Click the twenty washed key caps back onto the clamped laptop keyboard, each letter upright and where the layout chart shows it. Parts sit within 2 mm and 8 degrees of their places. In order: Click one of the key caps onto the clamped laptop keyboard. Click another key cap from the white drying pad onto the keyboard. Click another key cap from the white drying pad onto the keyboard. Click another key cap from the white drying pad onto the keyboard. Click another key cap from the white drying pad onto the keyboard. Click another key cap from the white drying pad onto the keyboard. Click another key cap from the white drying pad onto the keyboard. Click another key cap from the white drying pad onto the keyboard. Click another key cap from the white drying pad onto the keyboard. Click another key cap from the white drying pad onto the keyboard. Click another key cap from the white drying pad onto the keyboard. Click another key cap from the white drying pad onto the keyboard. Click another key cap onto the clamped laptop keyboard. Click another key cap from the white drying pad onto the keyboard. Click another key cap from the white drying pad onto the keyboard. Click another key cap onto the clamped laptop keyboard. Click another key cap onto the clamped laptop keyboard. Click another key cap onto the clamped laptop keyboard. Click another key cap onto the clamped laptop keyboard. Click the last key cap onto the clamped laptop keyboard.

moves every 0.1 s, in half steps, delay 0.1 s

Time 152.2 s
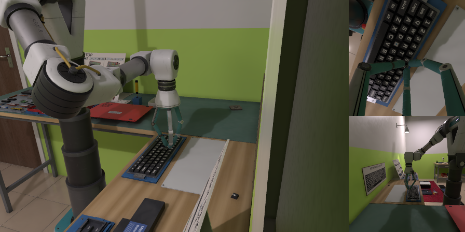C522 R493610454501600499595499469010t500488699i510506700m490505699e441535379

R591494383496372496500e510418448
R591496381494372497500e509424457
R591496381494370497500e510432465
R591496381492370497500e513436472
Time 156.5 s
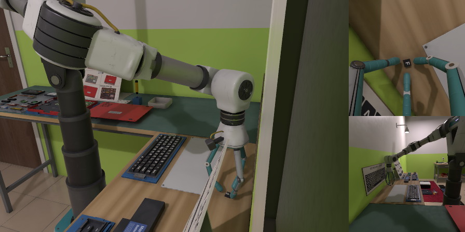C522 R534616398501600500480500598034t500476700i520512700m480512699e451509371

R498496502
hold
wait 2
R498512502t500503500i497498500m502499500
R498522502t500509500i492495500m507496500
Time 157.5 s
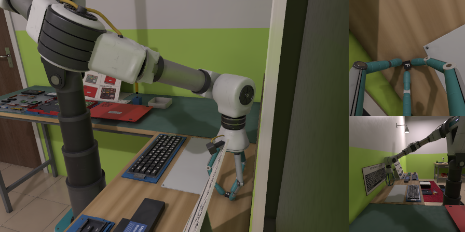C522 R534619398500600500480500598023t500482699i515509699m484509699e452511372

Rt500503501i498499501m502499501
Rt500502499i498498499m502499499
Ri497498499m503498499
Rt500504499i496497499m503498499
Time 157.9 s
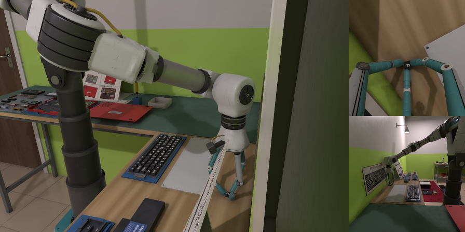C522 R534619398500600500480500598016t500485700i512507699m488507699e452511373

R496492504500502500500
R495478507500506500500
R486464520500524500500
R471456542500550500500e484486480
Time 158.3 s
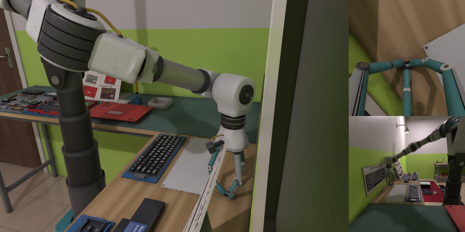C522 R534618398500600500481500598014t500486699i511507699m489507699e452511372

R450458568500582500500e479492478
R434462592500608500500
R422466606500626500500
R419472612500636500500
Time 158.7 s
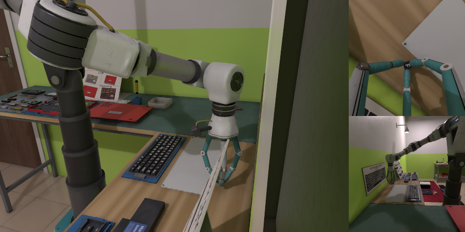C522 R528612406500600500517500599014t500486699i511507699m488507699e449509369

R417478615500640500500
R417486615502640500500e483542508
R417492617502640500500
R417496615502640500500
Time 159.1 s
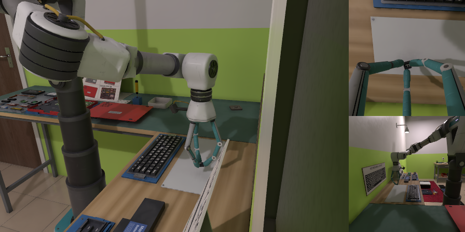C522 R515609424500600499579500561014t500486699i511507699m489507699e445515369

R417498615500640500500
R417498615500642500500
R417500617500642500500e485578546
R417506615502642500500e482582554
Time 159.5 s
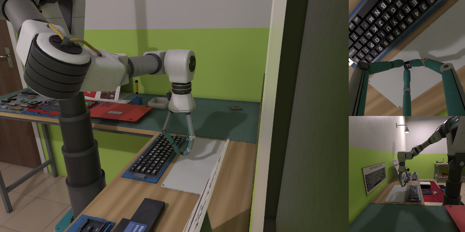C522 R504609440500600500600500499014t500486699i511507699m488507699e443525373

R420512610502634500500
R427520599502622500500
R443526579500596500500
R462528553500562500500
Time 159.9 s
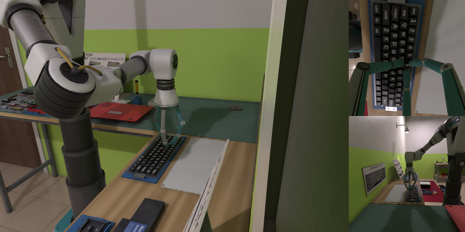C522 R489610460500600500566500425014t500486699i511507699m488507699e440538383

R479524529500534500500
hold
hold
R498502502
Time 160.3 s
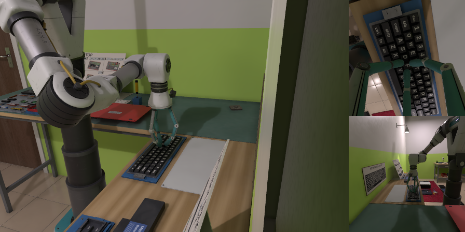C522 R485614466500600500543500410014t500486699i511507699m488507699e437545388

hold
hold
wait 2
Rt500501500i498499500
Rt500501500i500500501m500500501
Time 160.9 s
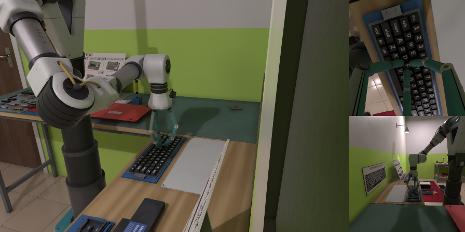C522 R485615466500600500542500409014t500486699i511507699m488507699e437546388

Rt500499500i501500500m499501500
Rt500498500i502501500m498501500
Rt500497500i503502500
Rt500497500i503502500m497501500
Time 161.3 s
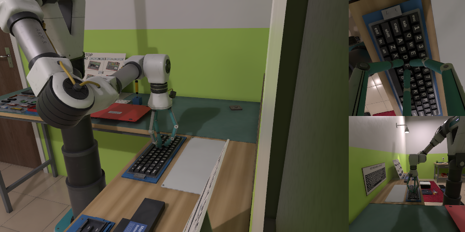C522 R485615466500600500542500409016t500485700i512507700m487508699e437546388

Ri503502500m498501500
Ri503501500
R498496500t500505500i496497500m504498500
R500494500i496497500m504498500
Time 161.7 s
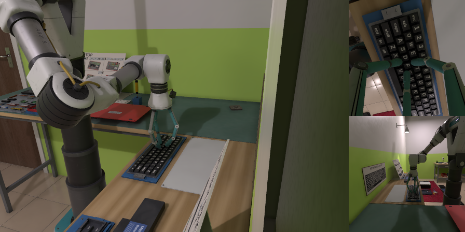C522 R485615466500600500542500409023t500482700i515509700m485509699e437546388

R500492500t500505500i495497500m504498500
R500492500t500505500i495498500m504498500
Rt500505500i495498500m504498500
Rt500505500i495497500m504498500
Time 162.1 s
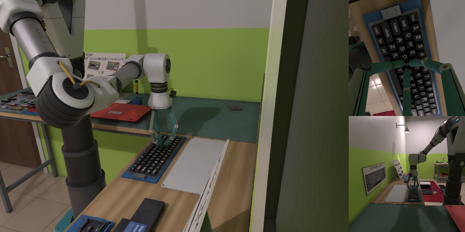C522 R485614466500600500543500409010t500489700i509505700m490506699e437545388

R498502502t500505500i496497500m504498500
R498508502t500505500i496497500m504498500
R498514502498500500500m504497500
R498516502t500504499i496497498m503498499
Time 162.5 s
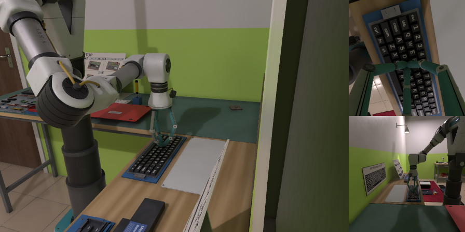C522 R485614466500600500542500409000t500494700i505503700m494504700e437545388

R498518502t500514494i483490492m515491493
Rt500523489i472483484m527484485
Rt500528486i465479479m534480480
R496514500i466479480
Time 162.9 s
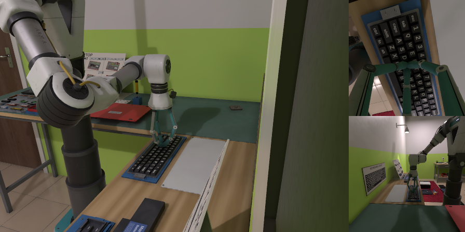C522 R485615466500600500542500409000t500496699i503503699m495503699e437546388

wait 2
R494498501t500517493i475484487m524486488e501494492
R494478501t500475507i514507506m486508506
R494450501t500430506i562534506m440535506
R498420502t500415501i578545500m428542501
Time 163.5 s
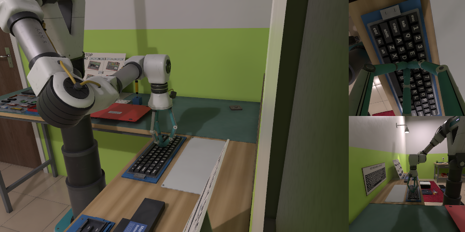C522 R485615466500600500543500410000t500493700i504503700m494502700e437545388

R498392504t500439493i559534493m442533493
R500376504t500475494i524514493e545450485
R500376504e554434480
R500384504e561418475
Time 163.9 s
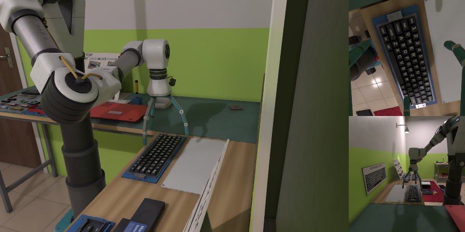C522 R485601466500600500542500409175t500405700i582547700m418547700e441542387

R498402504e557418475
R496418504e550422476
R498444502e532444482
Re517466488
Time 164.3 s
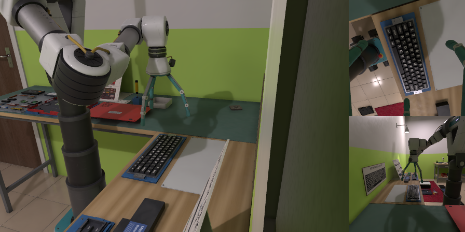C522 R485584466501600500542499409175t500404699i583548700m417548699e451529384

hold
hold
hold
hold
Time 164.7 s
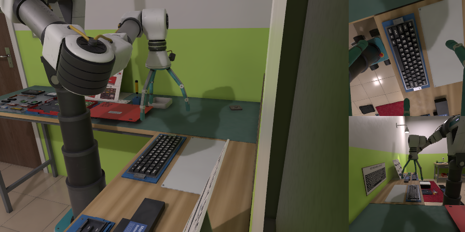C522 R485580466500600500542500409175t500404699i583548699m417548699e453525383

hold
hold
hold
hold
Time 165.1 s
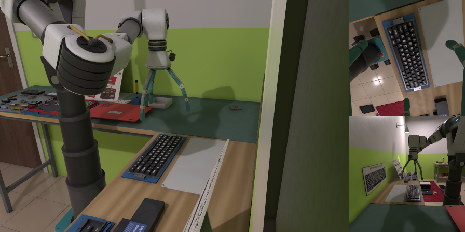C522 R485580466500600500542500409175t500404699i583548699m417548699e453525383

hold
hold
hold
hold
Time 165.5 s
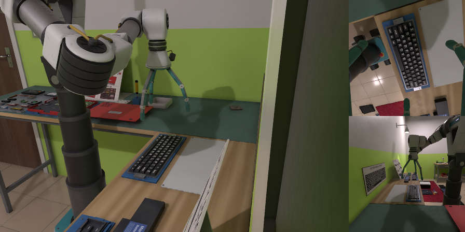C522 R485580466500600500542500409175t500404699i583548699m417548699e453525383

done
